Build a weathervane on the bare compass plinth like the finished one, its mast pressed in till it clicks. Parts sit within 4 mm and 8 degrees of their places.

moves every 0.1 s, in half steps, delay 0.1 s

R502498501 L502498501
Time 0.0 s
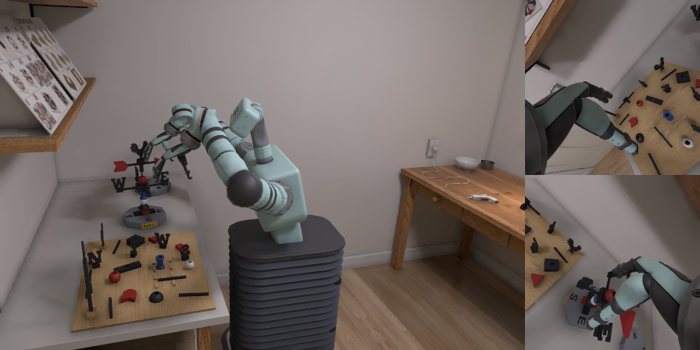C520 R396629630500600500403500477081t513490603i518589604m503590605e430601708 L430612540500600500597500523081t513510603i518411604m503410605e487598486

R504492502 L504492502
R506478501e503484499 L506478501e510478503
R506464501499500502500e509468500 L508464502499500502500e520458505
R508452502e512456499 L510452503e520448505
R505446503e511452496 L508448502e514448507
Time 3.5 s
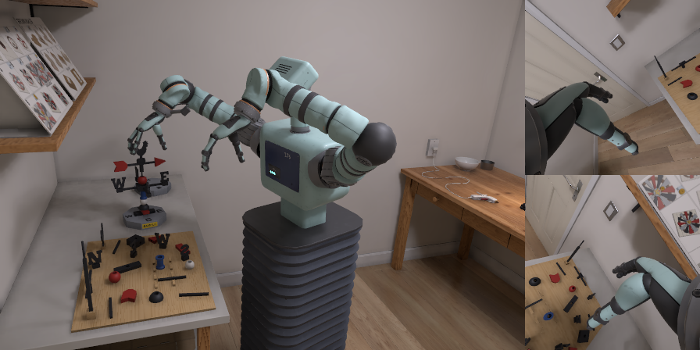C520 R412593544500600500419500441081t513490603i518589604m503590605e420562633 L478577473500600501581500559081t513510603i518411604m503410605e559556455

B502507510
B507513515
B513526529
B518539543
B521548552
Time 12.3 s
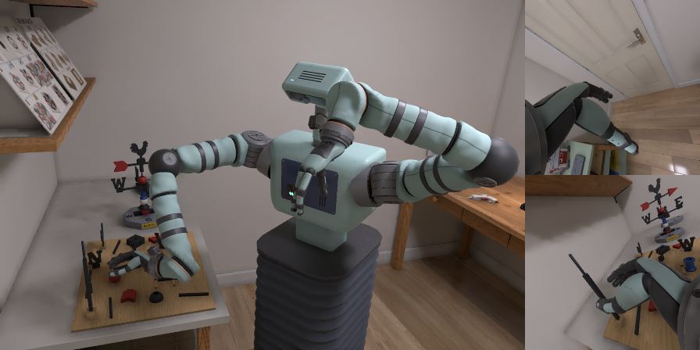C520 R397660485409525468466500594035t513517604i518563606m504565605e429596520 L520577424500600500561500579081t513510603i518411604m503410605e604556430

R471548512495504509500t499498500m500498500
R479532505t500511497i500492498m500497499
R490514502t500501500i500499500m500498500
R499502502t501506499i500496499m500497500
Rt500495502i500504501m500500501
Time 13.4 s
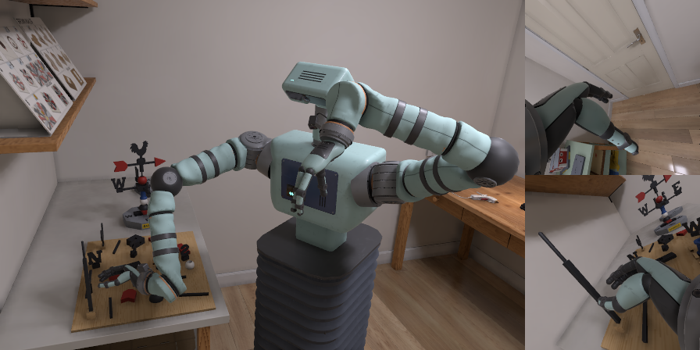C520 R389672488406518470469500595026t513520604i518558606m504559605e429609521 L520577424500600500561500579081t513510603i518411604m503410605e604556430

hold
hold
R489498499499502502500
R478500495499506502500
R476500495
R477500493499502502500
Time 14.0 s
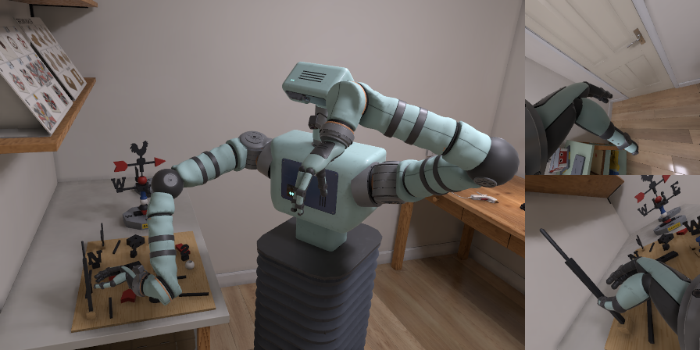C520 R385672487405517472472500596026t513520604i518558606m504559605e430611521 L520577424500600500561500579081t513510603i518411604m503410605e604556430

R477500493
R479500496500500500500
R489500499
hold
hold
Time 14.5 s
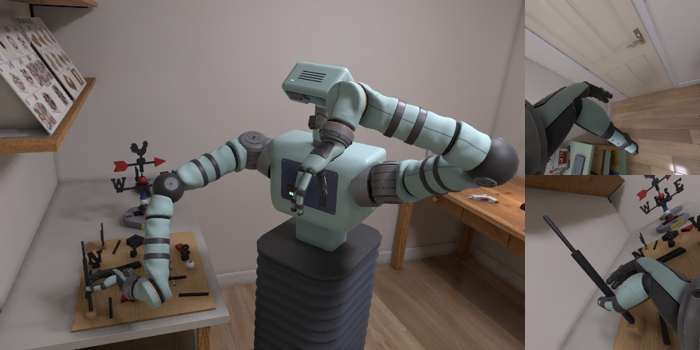C520 R381673485405517473473500596026t513520604i518558606m504559605e431613521 L520577424500600500561500579081t513510603i518411604m503410605e604556430

hold
Rt500506500i500494500m500495500
hold
R501496503i500494500m500495500
Rt500505500i500494500m500495500
Rt500504500i500494500m500495500
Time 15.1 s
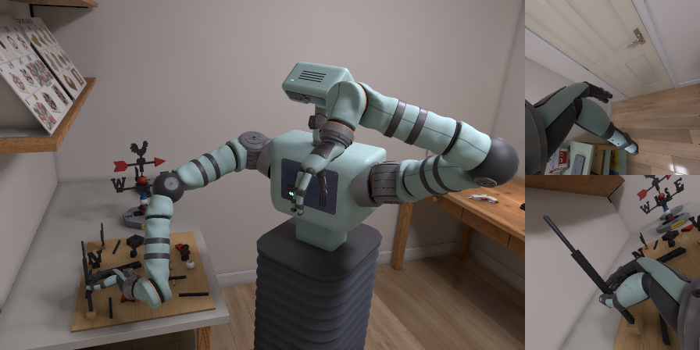C520 R381673485405517473472500596015t513526604i518552606m504554605e431613521 L520577424500600500561500579081t513510603i518411604m503410605e604556430

Rt500504500i500494500m500495500
Rt500505500i500493500m500495500
Rt499500500i500498499m500495500
Rt500502500i500497499m500499500
Rt500507498i500494498m500499499
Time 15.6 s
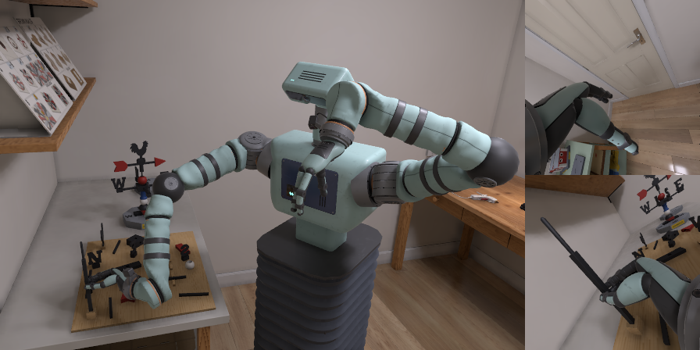C520 R381673485405517473472500596008t513527605i518547606m504547606e431613521 L520577424500600500561500579081t513510603i518411604m503410605e604556430

Rt501512496i499492497
Rt501514495i499491496m500497498
R501488503
R501470503i499491497
R501456503t501512496
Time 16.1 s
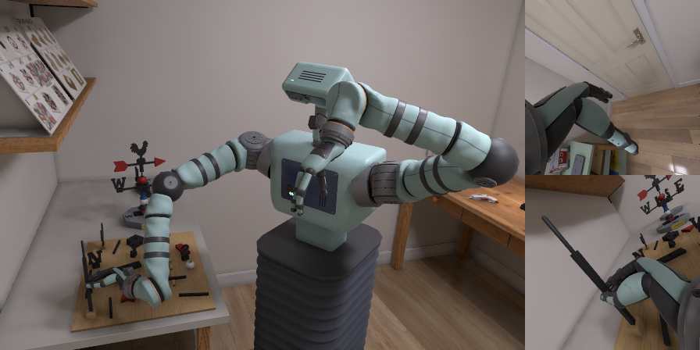C520 R381671485405517473472500596006t513529605i518547606m503548605e430612521 L520577424500600500561500579081t513510603i518411604m503410605e604556430

R501448503
R502434505
R500414509
R498400517
R495394527
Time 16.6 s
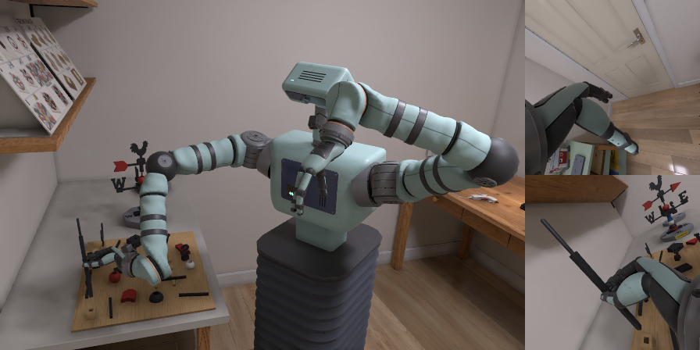C520 R381650487405517472472500596006t513529604i517547606m503548605e425594526 L520577424500600500561500579081t513510603i518411604m503410605e604556430

R492394538
R490398546501498503500
R488402555502498505500
R486408563503498508500
R484412571503498508500
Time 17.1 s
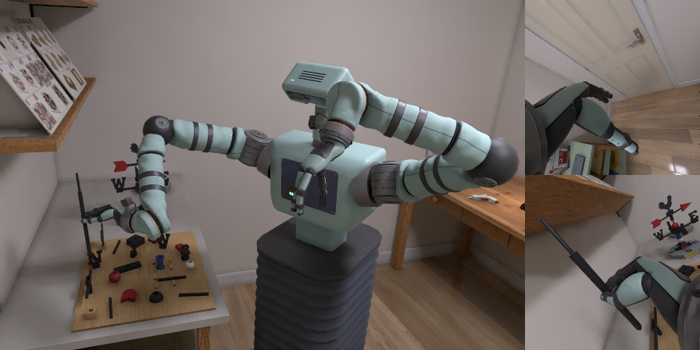C520 R378624500406515470470498595006t513529604i517547606m503548605e420572544 L520577424500600500561500579081t513510603i518411604m503410605e604556430

R484418575502500505500
R483422579502502505500
R483426583504502506500
R484432586504504506500
R484438584502506505500
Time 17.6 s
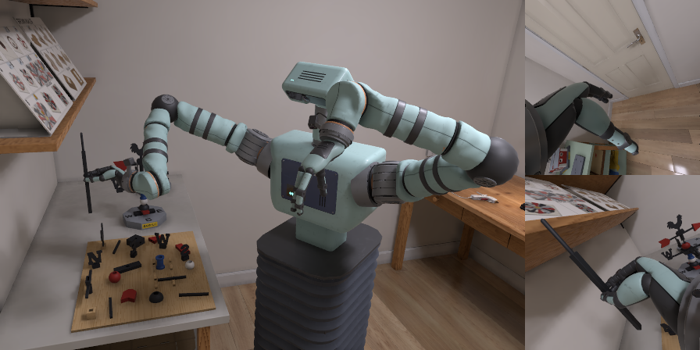C520 R373603522405512471470495595006t512529604i517547606m503548605e421565574 L520577425500600500561500579081t513510603i518411604m503410605e604557430

R486450571502506505500
R491464554502506505500
R494478533
R500488513
hold
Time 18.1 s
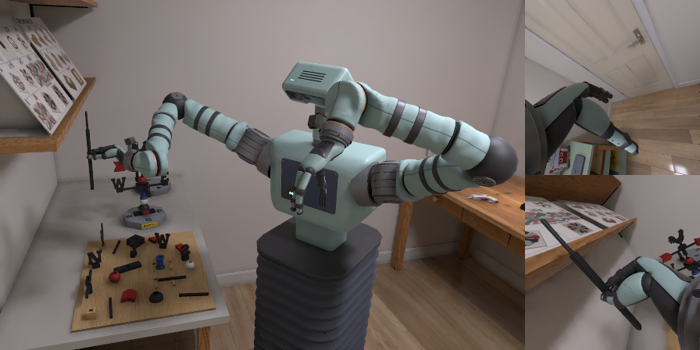C520 R371595535404510475474493596006t512529604i517547606m503548605e424567589 L520577425500600500561500579081t513510603i518411604m503410605e604557430

hold
R502498501
hold
Re495518502
Re493530510
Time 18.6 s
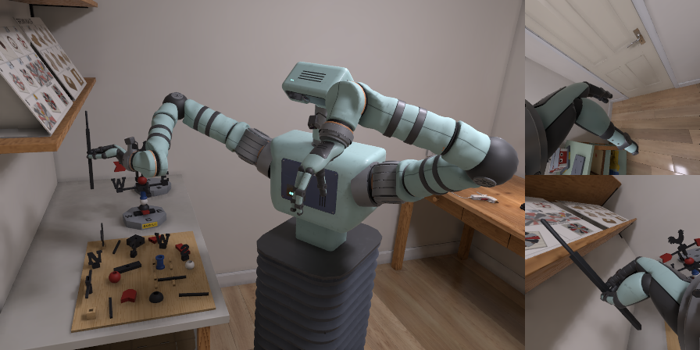C520 R371595534404509475474493596006t512529604i517547606m503548605e424567589 L520577425500600500561500579081t513510603i518411604m503410605e604557430

Re493530510
R502496501500500500500e494526508
Re495524506
Re495524502
Re495526506
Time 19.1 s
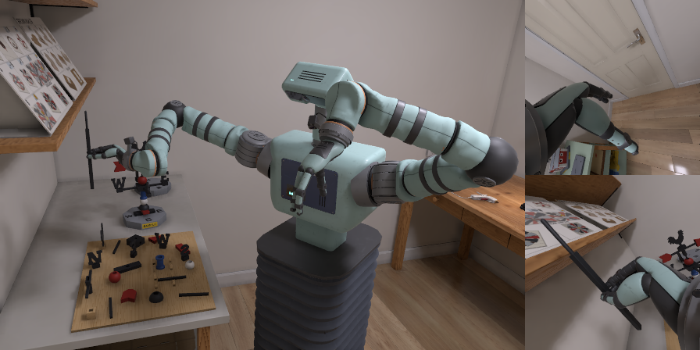C520 R371595535404510475474493596006t512529604i517547606m503548605e423574591 L520577425500600500561500579081t513510603i518411604m503410605e604557430

Re495528506
Re496526504
Re496526504
Re496528504
Re496524503
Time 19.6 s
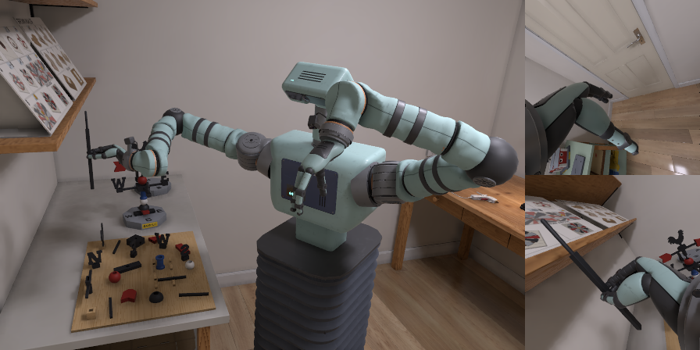C520 R371595534404510475474493596006t512529604i517547606m503548605e422581593 L520577425500600500561500579081t513510603i518411604m503410605e604557430

hold
hold
hold
hold
B499499500
B494494500
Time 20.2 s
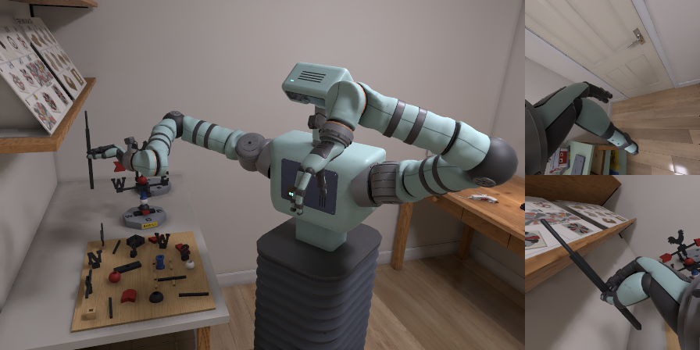C520 R371595534404510475474493596006t512529604i517547606m503548605e421584594 L520577425500600500561500579081t513510603i518411604m503410605e604557430

B485486500
B476477500
B469470500
B463464500
B458459499
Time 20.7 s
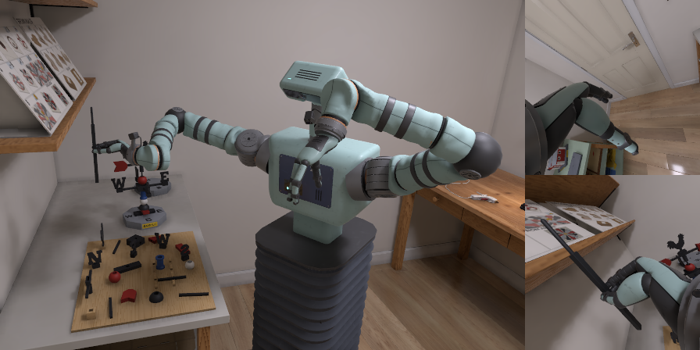C520 R369595554404509475474493596006t512529604i517547606m503548605e420583614 L518577444500600500561500579081t513510603i518411604m503410605e602556450

B455456499
B455456500
B455457500
B458459499
B462463499
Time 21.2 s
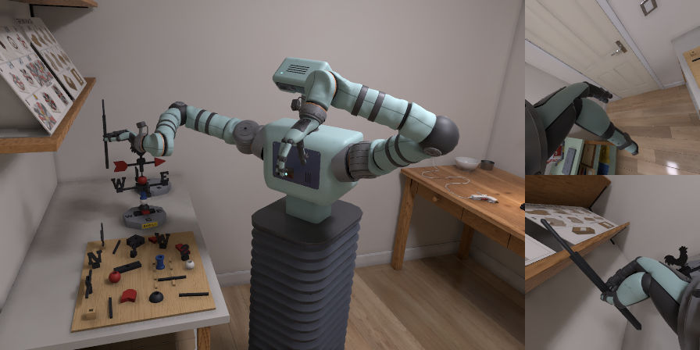C520 R365595588404510475474493596006t512529604i517547606m503548605e415584647 L513577478500600500561500579081t513510603i518411604m503410605e598557483

B468469500
B475476500
B483483500
B492492500
hold
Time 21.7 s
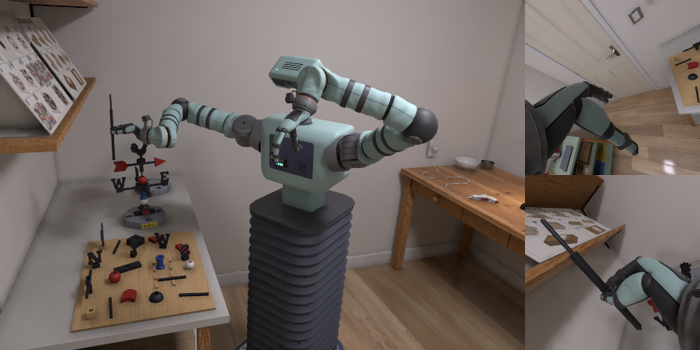C520 R363595606404509475474493596006t512529604i517547606m503548605e413584663 L512577496500600500561500579081t513510603i518411604m503410605e596557499

hold
hold
hold
hold
hold
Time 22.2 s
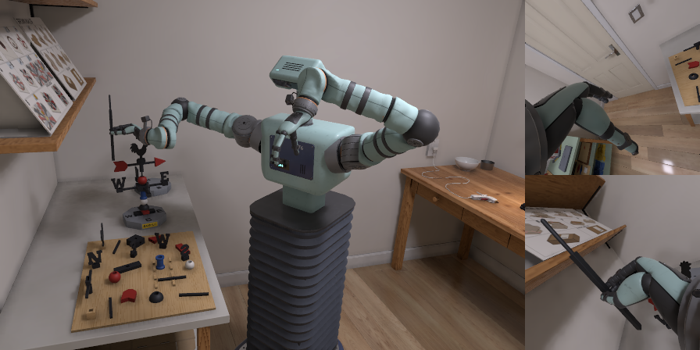C520 R363595604404510475475493596006t512529604i517547606m503548605e414584664 L512577494500600500561500579081t513510603i518411604m503410605e596557499

hold
hold
hold
R501486516500502500500
R497474541502506501500
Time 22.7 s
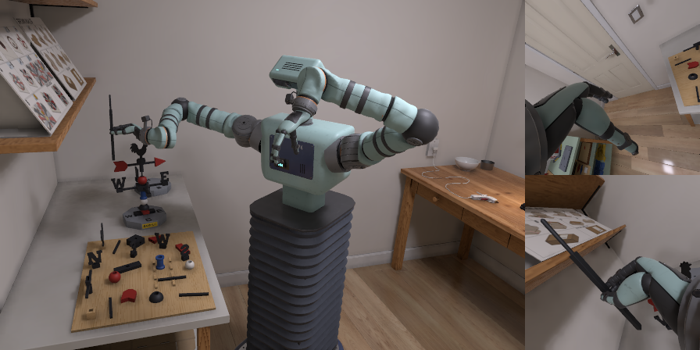C520 R363595605404510475475493596006t512529604i517547606m503548605e414584664 L511577494500600500561500579081t513510603i518411604m503410605e596557499

R494460564501510503500
R491450580501512503500
R491448589500516500500
R491450594500520500500
R493456597500524500500
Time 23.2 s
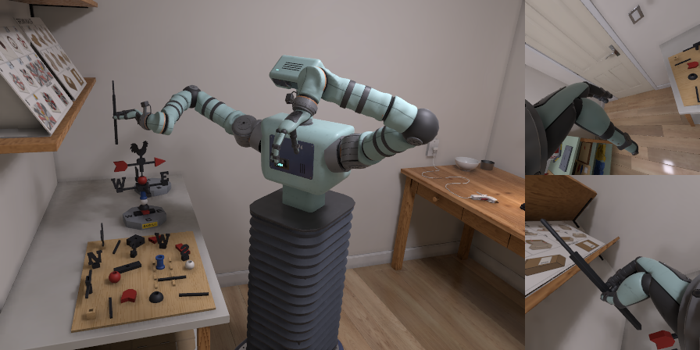C520 R360583628401509489488492599006t512529604i517547606m503548605e426570677 L512577495500600500561500579081t513510603i518411604m503410605e596557499

R497464599500526500500
R500476603500528500500t502511497i500490496
R503488605498532499500
R505502606496534498500
R504514603496534498500e521490511
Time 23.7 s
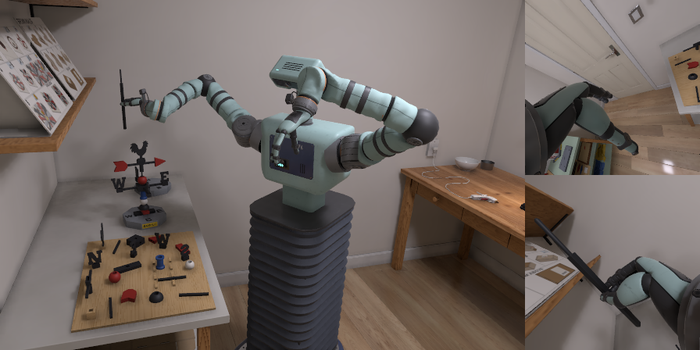C520 R359578657402510516515493599006t512528605i518545606m503548605e438560684 L512577494500600500561500579081t513510603i518411604m503410605e596557499

R506524599496536498500
R505532597496538498500
R504538594495538497500
R506542590495538497500
R505548588495536497500t503513496i499492497
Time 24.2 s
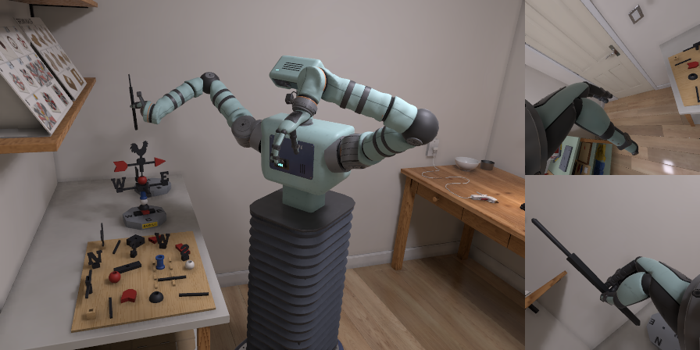C520 R361588684413512548547496588006t512528605i518545606m503548605e440559685 L512577494500600500561500579081t513510603i518411604m503410605e596557499

R504554585494536499500
R503562582494536499500
R502568580495536497500
R503576573494532499500
R504580567496524500500
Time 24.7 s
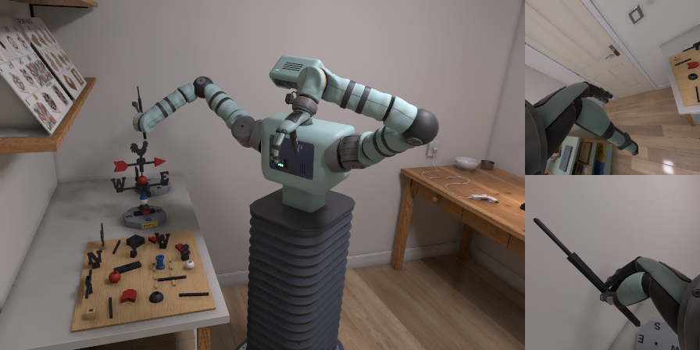C520 R362604706431516571571499570006t513528605i519546606m503548605e434564682 L512577494500600500561500579081t513510603i518411604m503410605e596557499

R506586564498514499500
R507590557
R506594550
R504598540
R503604533
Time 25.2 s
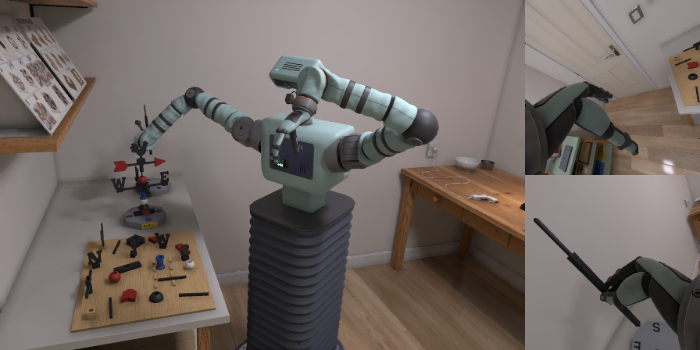C520 R363631723438516576577500563006t513528605i519546606m503548605e424577679 L512577495500600500561500579081t513510603i518411604m503410605e596557499

R504606527
R504600518
R504592511e477574479
R505574507e483564480
R504556502e488552483
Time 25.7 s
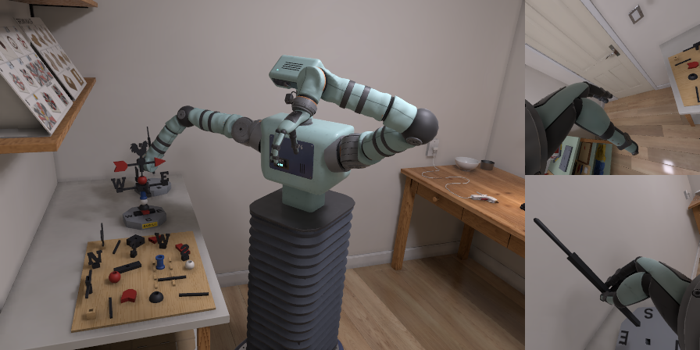C520 R363655728438517576577500563006t513528605i519546606m503548605e418594676 L511577494500600500561500579081t513510603i518411604m503410605e596557499

R504544500
R503534499
R504518502
hold
R503498499
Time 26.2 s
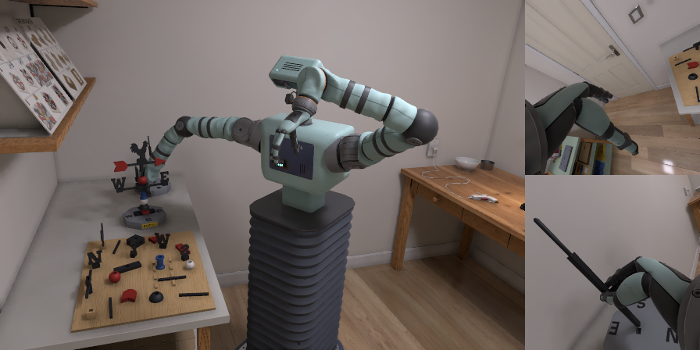C520 R363665729437517576577500563006t513528605i519546606m503548605e417604672 L511577494500600500561500579081t513510603i518411604m503410605e596557499

hold
hold
R503498499496500503500
R502500501494502508500
R502502501495502511500
R502502501495500509500
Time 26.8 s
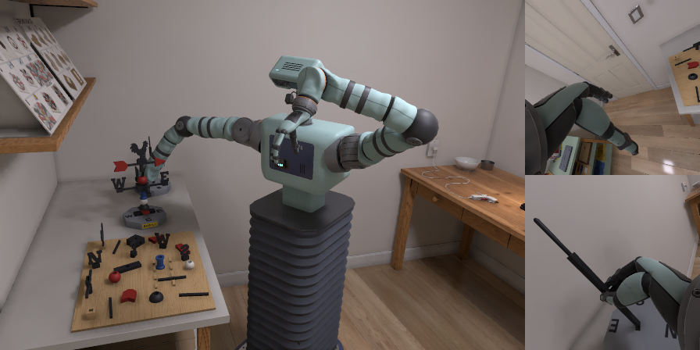C520 R363666729437516576578505563006t513528605i519546606m503548605e417604672 L511577494500600500561500579081t513510603i518411604m503410605e596557499

hold
hold
Rt504513496
hold
hold
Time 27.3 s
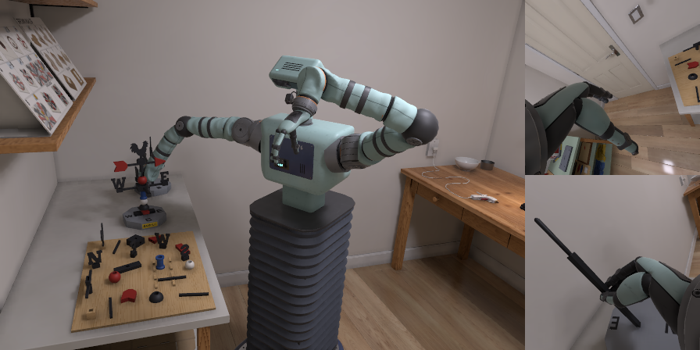C520 R363666729437516576577508563006t514528605i519546606m503548605e417604673 L511577494500600500561500579081t513510603i518411604m503410605e596557499

hold
hold
R504496500
hold
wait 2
R506496505
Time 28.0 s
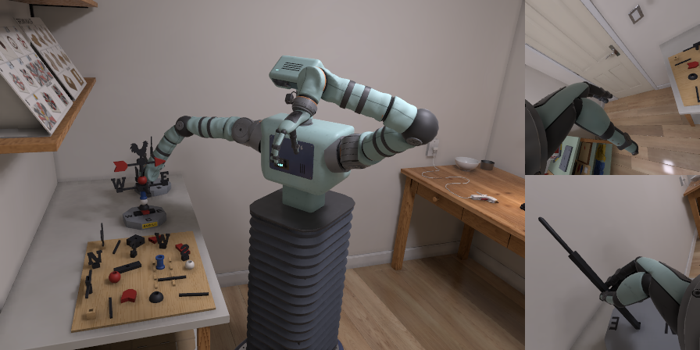C520 R363666729437516576577507563006t514529605i519546606m503548605e417604673 L511577494500600500561500579081t513510603i518411604m503410605e596557499

R509496509
hold
R503496504t502513495m500498499
hold
hold
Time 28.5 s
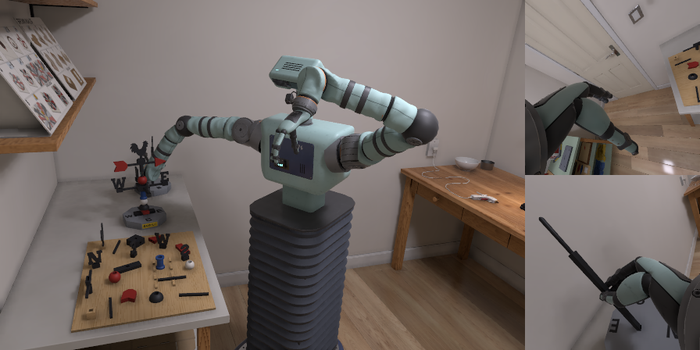C520 R363666730437516576577508563006t514529605i519546606m503548605e417604673 L512577494500600500561500579081t513510603i518411604m503410605e596557499

R500498496506498496500
R498498495512498495500
R499498497
R501496498503500499500
R503496499
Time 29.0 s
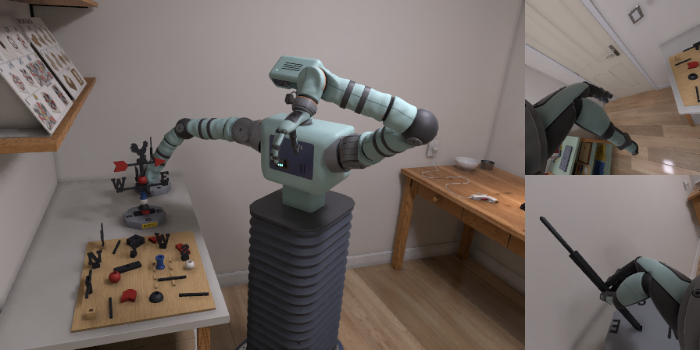C520 R363667729437514576577502564006t514529604i519546606m503548605e417606672 L511577494500600500561500579081t513510603i518411604m503410605e596557499

hold
hold
R503498504
hold
R503498504
R504500502
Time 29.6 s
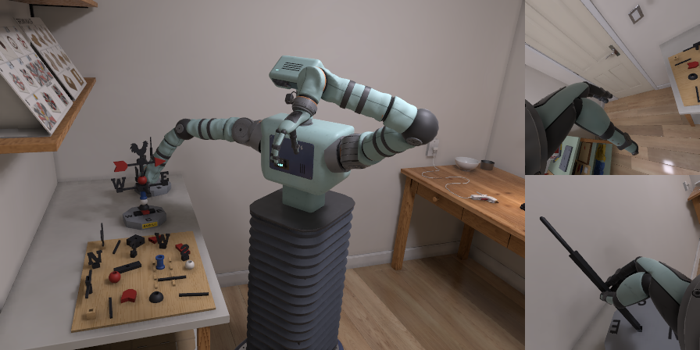C520 R363667730437514576577502564006t514529604i519546606m503548605e417607672 L511577494500600500561500579081t513510603i518411604m503410605e596557499

hold
R504500500t501513496i498490496
hold
R502500501
hold
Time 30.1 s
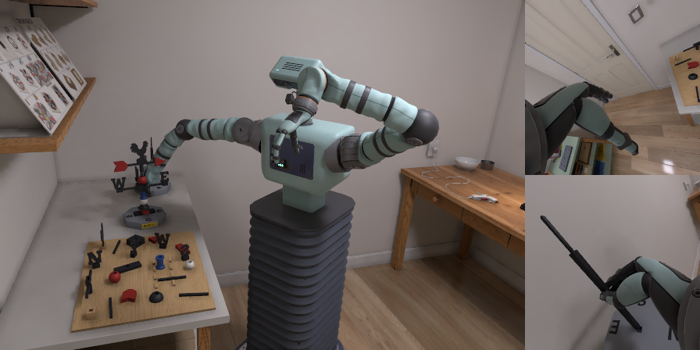C520 R363667730437514576577502564006t514529604i518546606m503548605e417607672 L512577494500600500561500579081t513510603i518411604m503410605e596557499

hold
R502496501
R502492501
R502492501
hold
R503494499t500512496i500491497
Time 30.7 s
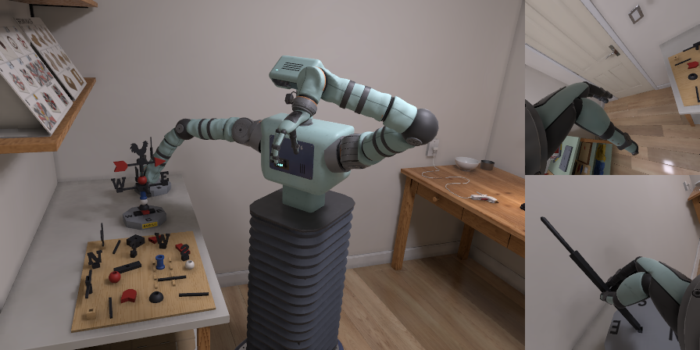C520 R363667730437514576577502564006t513529604i517546606m503548605e417607672 L511577495500600500561500579081t513510603i518411604m503410605e596557499

hold
hold
hold
R501496494500502500500
R499496488
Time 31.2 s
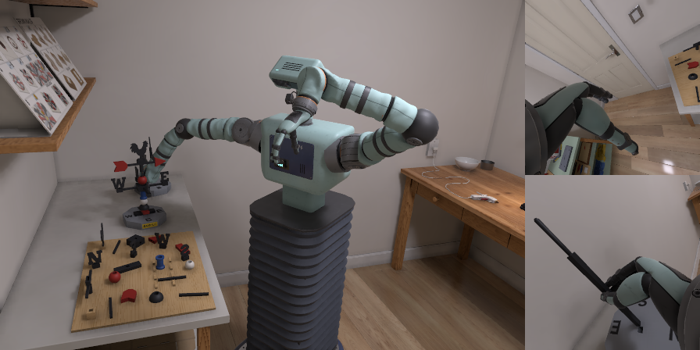C520 R363666730437514576577502564006t513529604i518546606m503549605e417607672 L512577494500600500561500579081t513510603i518411604m503410605e596557499

R500498491500502500500
hold
hold
hold
R504494504496500504500
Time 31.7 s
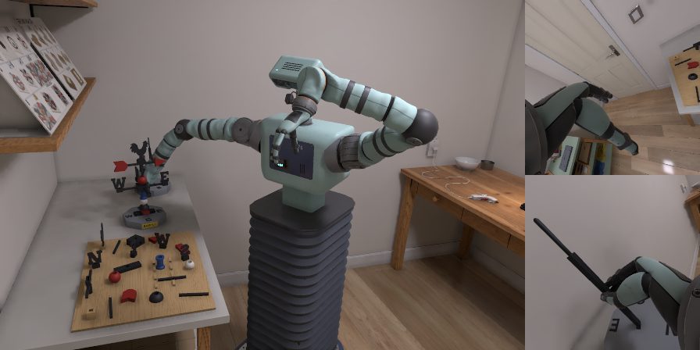C520 R362667728438514577578502563006t513529604i518546606m503549605e416607671 L511577494500600500561500579081t513510603i518411604m503410605e596557499

R503492508491500509500
R502494505492500507500
R504496502
hold
hold
R503496504
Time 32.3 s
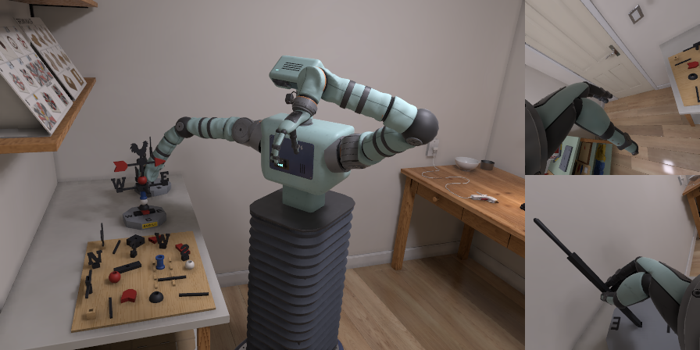C520 R362666729437515576578508562006t512529604i518546606m503549605e417605672 L512577494500600500561500579081t513510603i518411604m503410605e596557499

R504496506500502500500
hold
hold
hold
R502498496t502512496i499490496m501496499
R502498492500502500500
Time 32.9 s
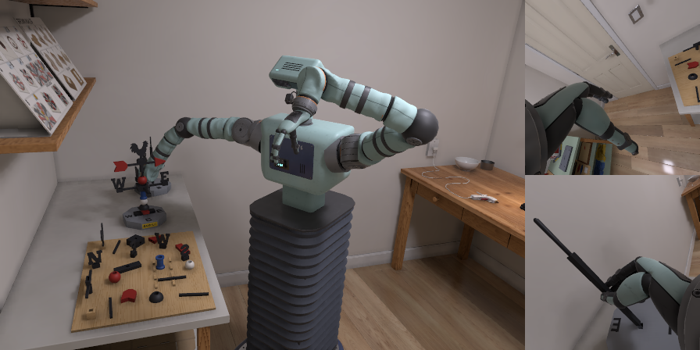C520 R362666730438515577578508562006t513529604i518546606m503549605e417606672 L511577494500600500561500579081t513510603i518411604m503410605e596557499

R503498495
R504500497
R504502500
hold
hold
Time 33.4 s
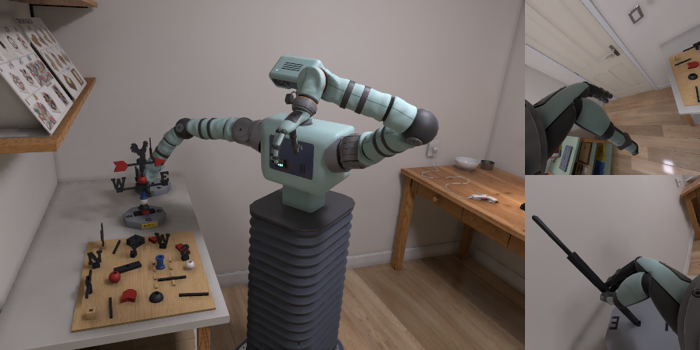C520 R362667729439515577579508561006t513529604i518546606m504548606e416606672 L511577494500600500561500579081t513510603i518411604m503410605e596557499

hold
R502494501
R502492501
R502492501
hold
hold
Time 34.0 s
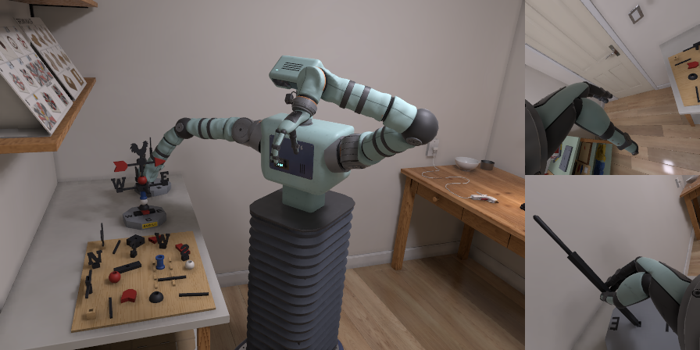C520 R362667729439515577579508561006t513529604i519546606m504548606e417606672 L511577494500600500561500579081t513510603i518411604m503410605e596557499

hold
R503490499
R503488499
hold
hold
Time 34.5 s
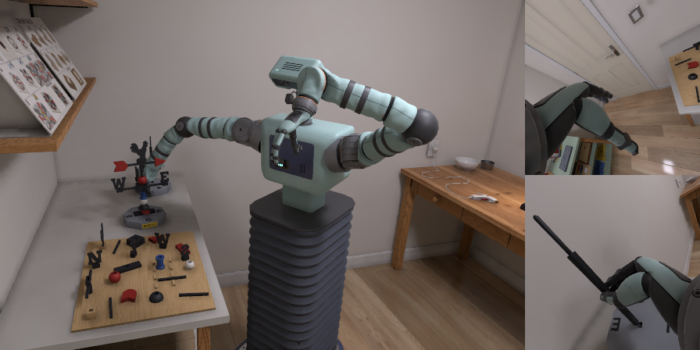C520 R362665729439515577579508561006t513529604i519546606m504548606e417605672 L511577494500600500561500579081t513510603i518411604m503410605e596557499

hold
R502498501496502498500
R502502501490504497500
R504500502492504498500t503513496i498491497
hold
hold
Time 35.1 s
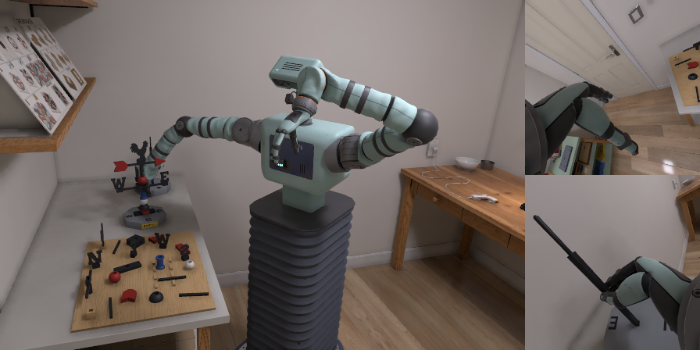C520 R362666729441520578580509559006t513529604i518546606m504548606e417604673 L511577494500600500561500579081t513510603i518411604m503410605e596557499

hold
R501498498505502498500
R501498498509504496500
R501498498510502494500
R501498498509502496500t501512496i500490496
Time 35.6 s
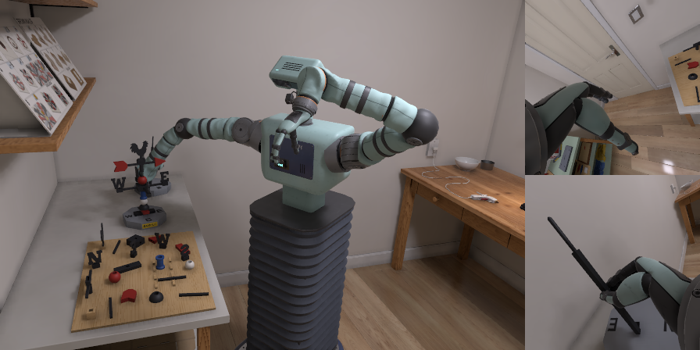C520 R362666729443518580582505558005t514529604i517547606m504548605e416608671 L511577494500600500561500579081t513510603i518411604m503410605e596557499

R503496499505502498500
hold
hold
R504494502504500496500
R504494502509500491500
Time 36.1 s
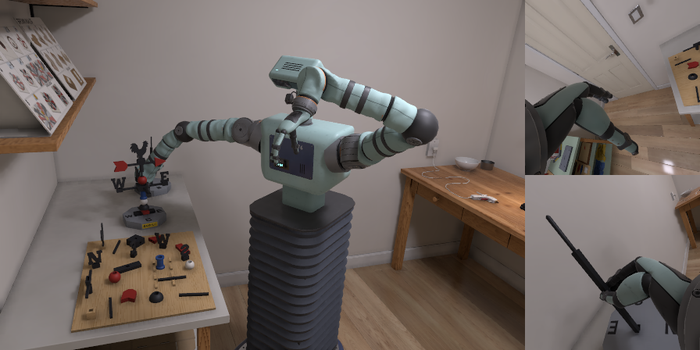C520 R362667728444516581582501557005t514529604i517547606m504548605e416609670 L511577494500600500561500579081t513510603i518411604m503410605e596557499

R504496502507500495500
Rt500512496
hold
hold
R504498497
